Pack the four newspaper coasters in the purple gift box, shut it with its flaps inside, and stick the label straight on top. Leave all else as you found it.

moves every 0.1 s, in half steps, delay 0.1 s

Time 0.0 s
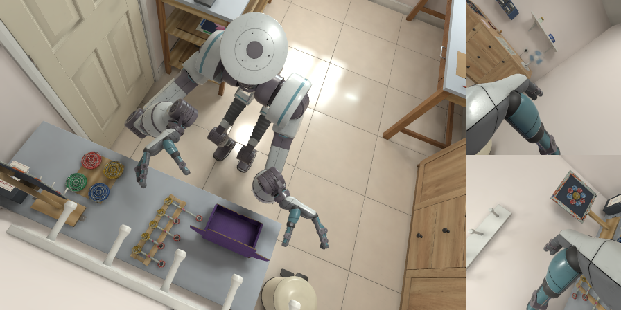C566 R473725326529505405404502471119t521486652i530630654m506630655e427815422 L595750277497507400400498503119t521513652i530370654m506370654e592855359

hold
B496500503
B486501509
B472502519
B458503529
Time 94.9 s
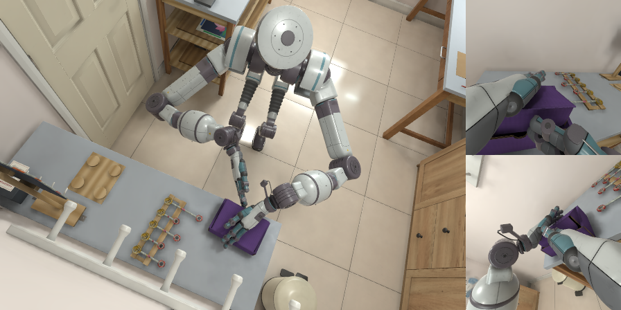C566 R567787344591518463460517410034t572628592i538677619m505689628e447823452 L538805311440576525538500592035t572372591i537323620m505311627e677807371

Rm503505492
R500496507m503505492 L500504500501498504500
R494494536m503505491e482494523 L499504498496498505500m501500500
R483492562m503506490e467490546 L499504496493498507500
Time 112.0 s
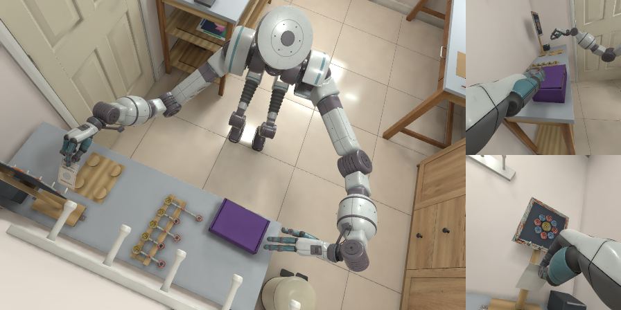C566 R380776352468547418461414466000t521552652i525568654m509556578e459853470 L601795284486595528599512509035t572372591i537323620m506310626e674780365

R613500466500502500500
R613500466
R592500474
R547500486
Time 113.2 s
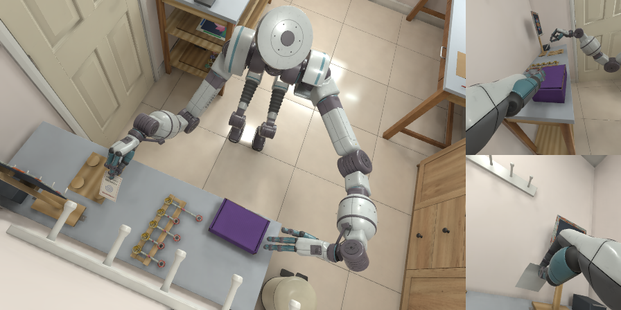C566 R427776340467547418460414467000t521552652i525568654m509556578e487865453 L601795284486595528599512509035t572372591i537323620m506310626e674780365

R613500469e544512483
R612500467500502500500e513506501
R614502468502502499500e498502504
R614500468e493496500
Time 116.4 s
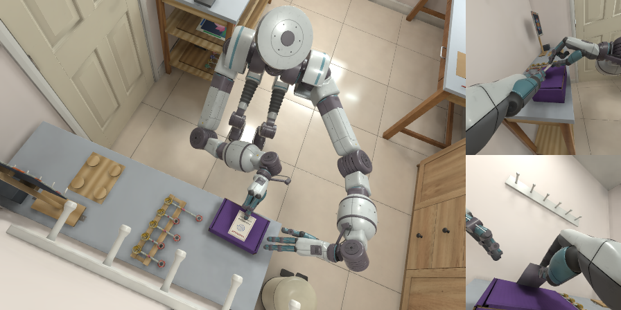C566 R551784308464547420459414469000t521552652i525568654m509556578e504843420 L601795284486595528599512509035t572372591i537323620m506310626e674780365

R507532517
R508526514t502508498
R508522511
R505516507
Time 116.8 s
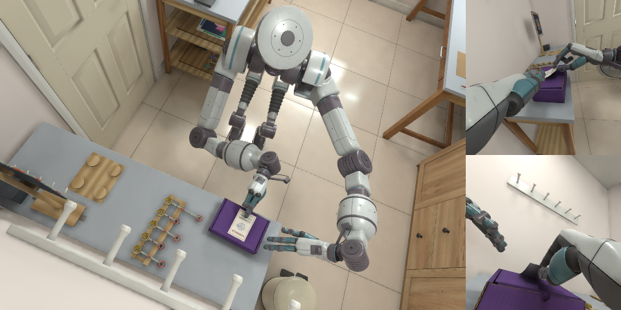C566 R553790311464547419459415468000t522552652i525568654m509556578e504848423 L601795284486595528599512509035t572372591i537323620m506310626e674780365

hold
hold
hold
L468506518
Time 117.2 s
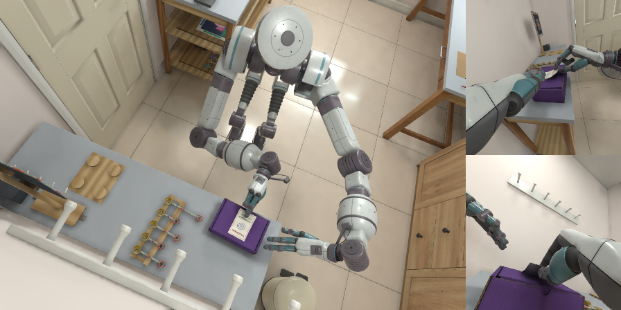C566 R553791311464547420459415468000t522553652i525568654m509556578e504848424 L601795284486595528599512509035t572372591i537323620m506310626e674780365

L437512535500498500500
L416518548e505528504
R498500501 L420518547500498500500e504522502
L424518545501498502500e498524501
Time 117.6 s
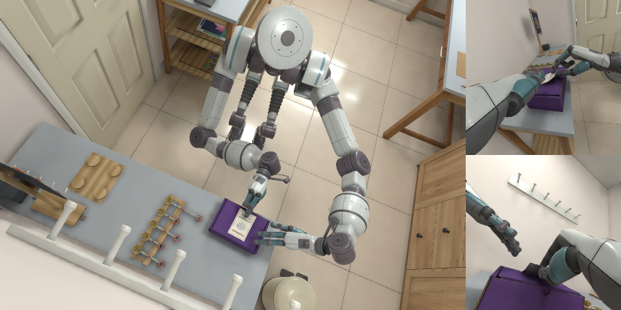C566 R552790311464547420459415468000t522553652i525568654m509556578e504848424 L585798293487595528599511510035t572372591i537323620m506310626e675784366

L432522539e496524501
L451528528
L472528515
L486530508
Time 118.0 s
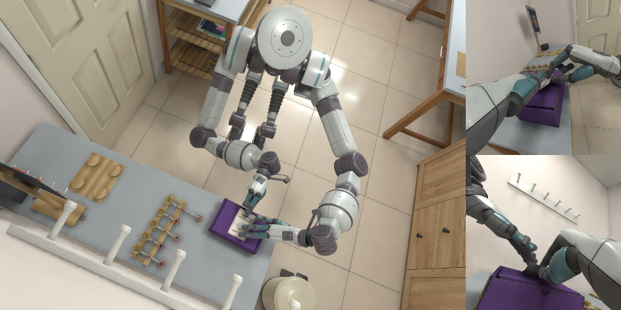C566 R552791311464547420459415468000t522553652i525568654m509556578e504848424 L576802298486595528599511510035t572372591i537323620m506310626e674789366

L493530505
L498530501
Rt502506498i501494498 L500526500
Rt500502499i500498499 L500518500
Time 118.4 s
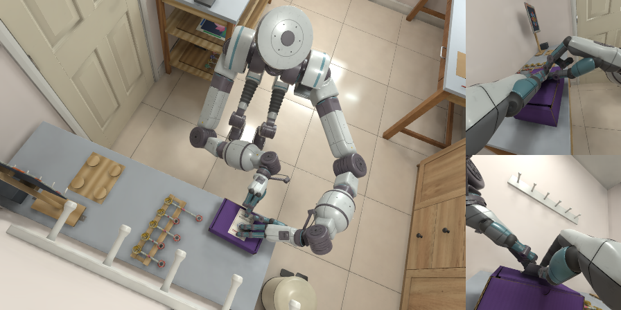C566 R553790311464547420459415468000t522552652i525568654m509556578e504848424 L575808298485595528599513510037t572372591i537323620m508308623e674792367

Rt500499500i500501500 L500512500
Lm498504504
Rt500499500i500501500 Lm497504505
Rt500499500i500501500 Lm497505506
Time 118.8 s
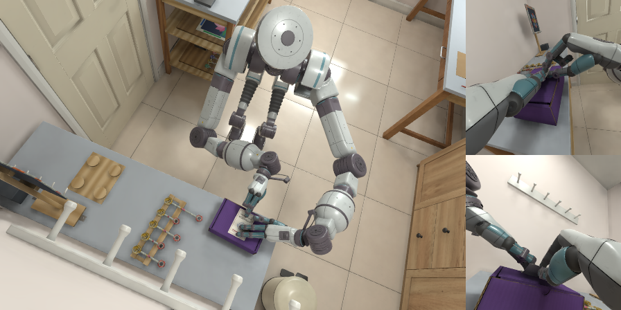C566 R553790311464547420459415468000t521551652i525570654m509556578e504848424 L575809298484595527598514510037t572372591i537323620m508307622e675793367

Rt500497500i499503500 Lm497505506
Rt500491500i499506500m500498503 Lm497506507
Rt500488501i499505501m500499505 Lm496507507
Rt501489501m500499510 Lm496507508
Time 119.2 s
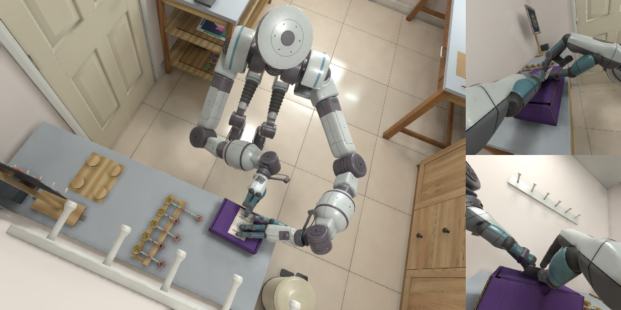C566 R552790311464547420459415468001t520543653i524575654m509555581e504848424 L575808298483595527598514510036t572372591i537323620m507308623e675793367

R501500502t502492501
R505500507t502494500m500500504
R510500515m500500503 Lm497507508
R514500520t501497500i500501500m500500503 L502508499503498493500m496507508
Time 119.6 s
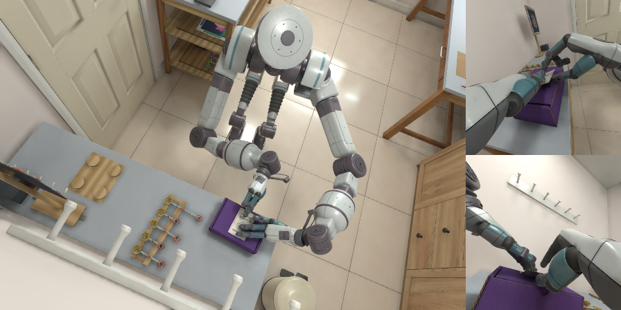C566 R553790312464547420459415468008t522536653i524576655m509554589e504849424 L575808298483595527598515510036t572372591i537323620m508310625e675793367

R513498522t500499500e500502500
R513498522m500500503 L499508498m494506507
R512498521t500501500 L499508498
R510498515t499502500 Lm494507507
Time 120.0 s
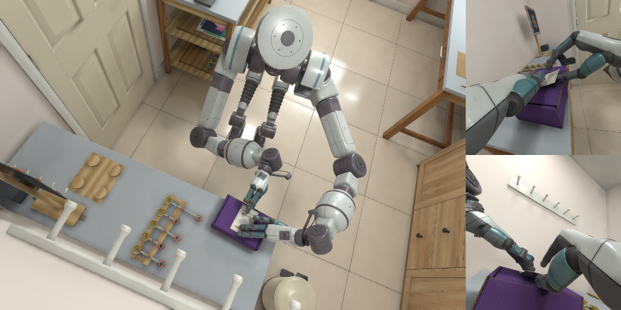C566 R555790317464547419459414469009t522536653i524577655m509554593e505849424 L575808298483595527598515510035t572372591i537323620m508310626e675794367

R505500507t499503500 Lm494505505
Rt499503500 Lm494506506
Lm494506506
Rt500502500
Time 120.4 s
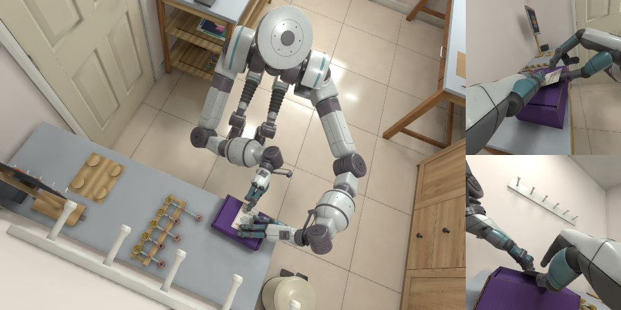C566 R556790318464547419459414468006t521539653i524577655m509554593e505850425 L575808298483595527598515510035t572372591i537323620m507311626e675794367

hold
hold
Lm493506506
hold
R498504497t499501501
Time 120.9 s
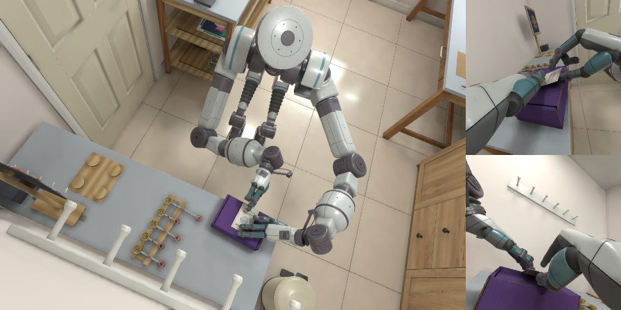C566 R556790318464547420459415468005t522540653i524577655m509554593e505850425 L575808298483595527598515510035t572372591i537323620m507311626e675794367

hold
hold
hold
Rt500499500
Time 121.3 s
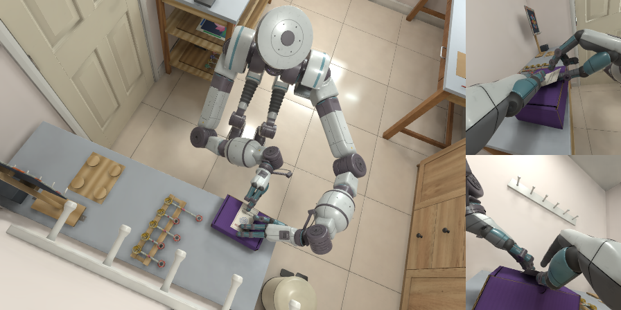C566 R556790317464547420459415468004t521541654i524577655m509554593e505850425 L575808298483595527598515510035t572372591i537323620m506311626e675794367

Rt500499499
R502502499
R503502505t501499499
R506502508
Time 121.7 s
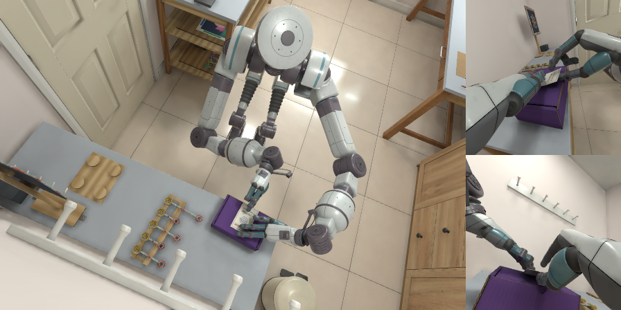C566 R556790318464547420459415468005t521540653i524577655m509554593e505850425 L575808298483595527598515510035t572372591i537323620m506311626e675794367

R506502508
R506502508 Lm494505506
R504502509
R504500509
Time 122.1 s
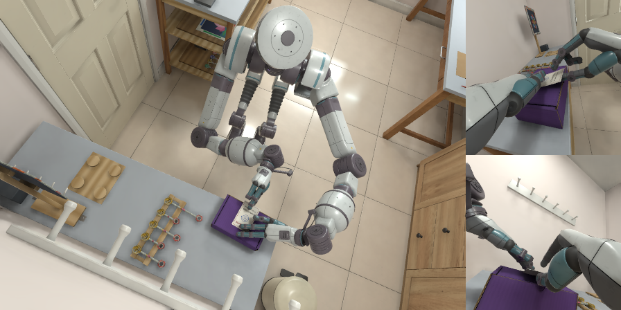C566 R557790320464547420459415468006t522539653i524577655m509554593e506851425 L575808298483595527598515510036t572372591i537323620m506310625e675794367

R504500509 Lm494505506
R506502508t500500501 Lm494505505
R506502508e497498500
R503502505t500501501 Lm495506507
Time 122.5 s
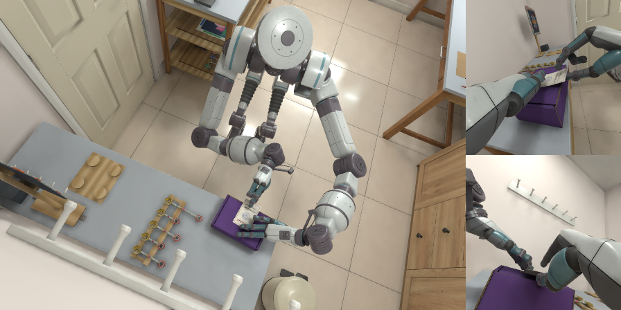C566 R558790322464547419459414469006t521539654i524577655m509554593e506851426 L575808298483595527598515510035t572372591i537323620m506312628e675794367

Rt500501500 Lm495504504
hold
Lm495504503
Lm494503502
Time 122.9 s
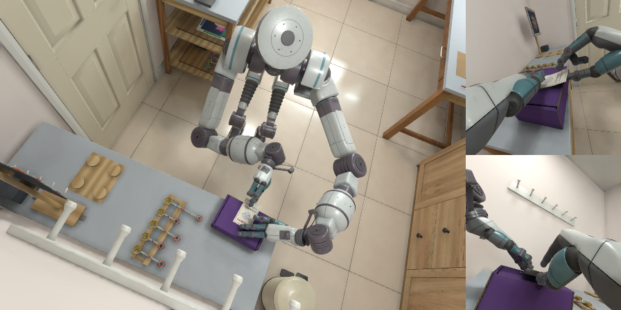C566 R558790323464547420459414469005t522540654i524577655m509554593e506851425 L575808298482595527598516510034t572372591i537323620m506312628e675794367

L499508498m495503501
L500494497
L500476500m495503501
R495500489t500500499 L505466507m496503501
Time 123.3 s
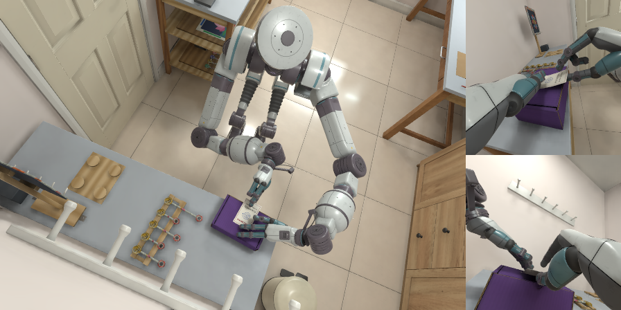C566 R558790322464547420459415468005t522540654i524577655m509554593e506851425 L575806298484595528599514510034t572372591i537323620m502314628e675792367

R490498483 L507464517m501500499e513476501
R485500476 L512474523m504498499
R487500475t499499500 L511482526m504499500
R486500473 L508494519m503499500
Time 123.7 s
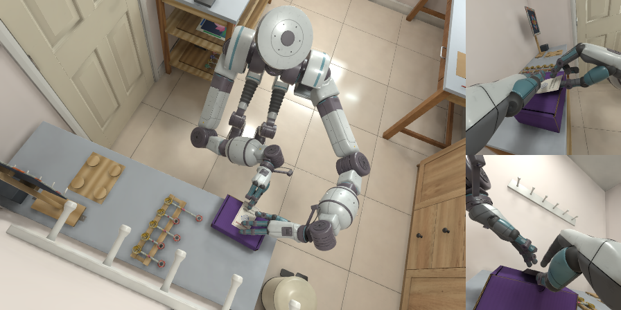C566 R556790318464547420459415468005t522540653i524577655m509554593e505850425 L577800303486595528599512511034t572372591i537323620m505313627e678789368

R487500475 Lm502498498
R491502484
R495500493 Lm500498499
R499500498
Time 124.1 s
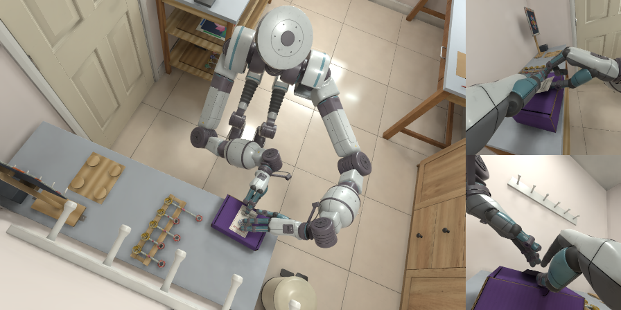C566 R554790315464547420459415468005t521540653i524577655m509554593e505849424 L578800303486595528599512511035t572372591i537323620m506310625e679790368

hold
Rt500500501
L500500500
hold
